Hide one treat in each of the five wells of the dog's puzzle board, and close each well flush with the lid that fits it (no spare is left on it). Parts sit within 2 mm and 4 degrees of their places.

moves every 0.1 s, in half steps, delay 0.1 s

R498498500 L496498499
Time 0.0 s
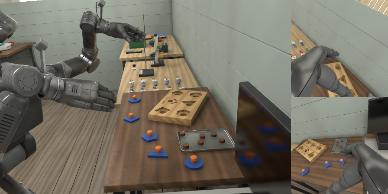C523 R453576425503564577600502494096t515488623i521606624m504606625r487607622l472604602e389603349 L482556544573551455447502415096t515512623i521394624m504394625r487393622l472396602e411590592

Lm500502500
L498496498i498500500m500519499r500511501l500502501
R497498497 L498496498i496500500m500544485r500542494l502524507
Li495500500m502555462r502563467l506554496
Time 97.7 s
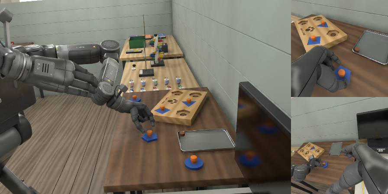C523 R446557406503563577600502494096t515488623i521606624m504606625r487607622l472604602e370581343 L489632477543583464436500423028t515483624i515423626m506456574r490460566l478461560e449571549

L503520505t500497500i500503500e498520502
L505540507t500491500i500509500e495536503
L503534507t500488500i500512500e495532503
L502510502t499489500i500513500e498514500
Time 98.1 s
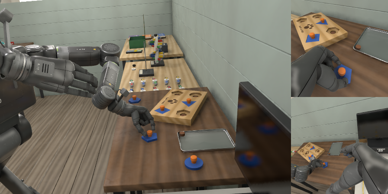C523 R446557406503563577600502494096t515488623i521606624m504606625r487607622l472604602e370581343 L490637478542583464436500423020t515478624i515429626m506456574r490460566l478461560e448574549

Lt499489500
Lt500496500i501506500
Lt501499499i501505499
L500494502t501493497i502511496m500500498r500500498l501499498
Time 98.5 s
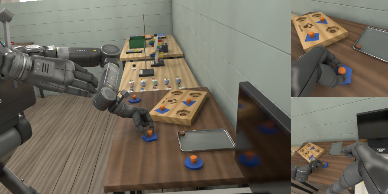C523 R446557406503563577600502494096t515488623i521606624m504606625r487607622l472604602e370581343 L490638478543583464436500423008t515470625i516437626m506456574r490460566l478461560e448576549

L501480506t501485495i502516494m500500497r500500497
L503462513t501482494i502516494m500500497l501499497
L507442524500494500500t502482494m500500497r500500497
L512430538500488500500m500500497r500500497l500500498
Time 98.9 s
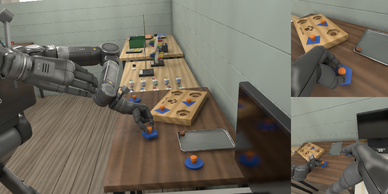C523 R446557406503563577600502494096t515488623i521606624m504606625r487607622l472604602e370581343 L490633479543583464436500423007t515470624i516440625m506456571r490460563l479460557e447574551

L521436560500486500500t502483495i503516494m500500497l500500498e482464541
L532450585500484500500m500500497r500500497l500500498e470470559
L535470598500484500500e463482563
L538484605500482498500m500500497r500499497l500499498e462490559
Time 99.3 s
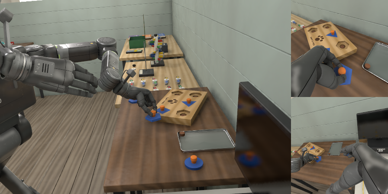C523 R446557406503563577600502494096t515488623i521606624m504606625r487607622l472604602e370581343 L496621493546583469445499417007t515470624i516440625m506456567r490460560l479460554e444568560

L539494607500482498500e461494555
L540496605502482500500m500500497r500499498l500499498e462496551
L538496603500482500500e463496545
L538498603500482500500e464498541
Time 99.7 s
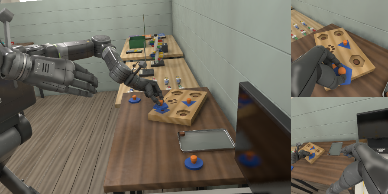C523 R446557406503563577600502494096t515488623i521606624m504606625r487607622l472604602e370581343 L504620515550583475455500411007t515470624i516440625m507456564r490459557l478459552e435567571

L538498605500482498500m500499499r500499499l500499499e468498534
L538498605500482498500e471498528
L538496603500484500500e474498525
L538498603500484500500e482498516
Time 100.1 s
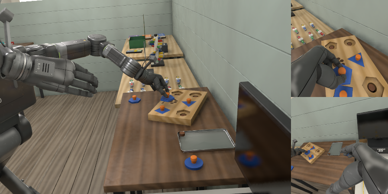C523 R446557406503563577600502494096t515488623i521606624m504606625r487607622l472604602e370581343 L513620537553583481467500406008t515470624i516440625m507455563r490458556l478458551e429566579

L538498603502482500500
L536502603502482498500
L535504600500484498500
L534506594500484498500
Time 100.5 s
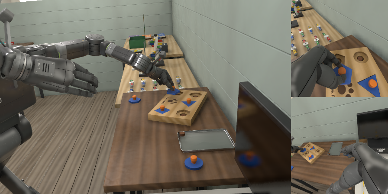C523 R446557406503563577600502494096t515488623i521606624m504606625r487607622l472604602e370581343 L521621558554583488478500402008t515470624i516440625m507455563r490458556l478458551e425566582

L528506576500486500500
L522508558500490500500
L511510533500494498500t503483495r500499499
L501512513
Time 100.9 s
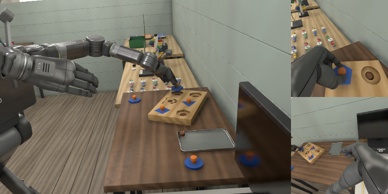C523 R446557406503563577600502494096t515488623i521606624m504606625r487607622l472604602e370581343 L527623572555583492486500401008t515470624i516440625m507455563r490458556l478458551e426567581

L498510500
L497502497
hold
hold
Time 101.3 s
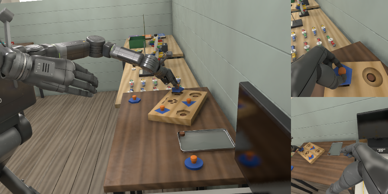C523 R446557406503563577600502494096t515488623i521606624m504606625r487607622l472604602e370581343 L527626574556583493487500401008t516470624i516440625m507455563r490457556l478458551e426568581

L498496500
L498502500500500502500
L496514501499500504500
L496520501
L496520499
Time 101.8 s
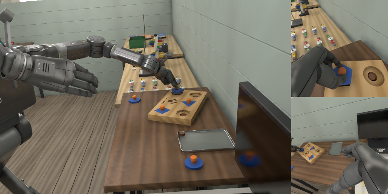C523 R446557406503563577600502494096t515488623i521606624m504606625r487607622l472604602e370581343 L527628574554584493487499401008t516470624i516440625m507455563r490457556l478458551e426568581

L497516497e503498497
L497514497
L498508500
hold
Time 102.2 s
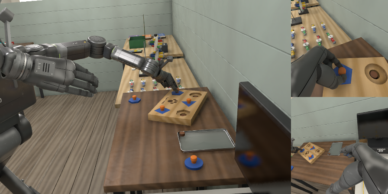C523 R446557406503563577600502494096t515488623i521606624m504606625r487607622l472604602e370581343 L527632574554584493487499401008t516470624i516440625m507455563r490457556l478458551e427569580

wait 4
L497496497
hold
L497496497
hold
hold
Lt501491498i501508498
Lt500501500i500501500
Li500499500
L496494499t500502500i500499500
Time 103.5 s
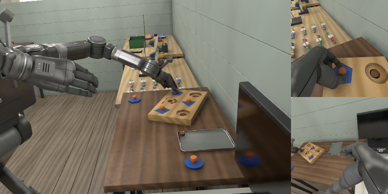C523 R446557406503563577600502494096t515488623i521606624m504606625r487607622l472604602e370581343 L527632574554584493487499401009t516471624i516438626m507455563r490457556l478458551e427569580

Lt500502500i500498500
L496490499t500503500i500498500
L484486498t500508500i500490499m500502503r500502504l501502502
L467480499t499511500i499487500m500500506l500501502
L445482500500502500500t499508500i499489500m500500506r500502507l500501504
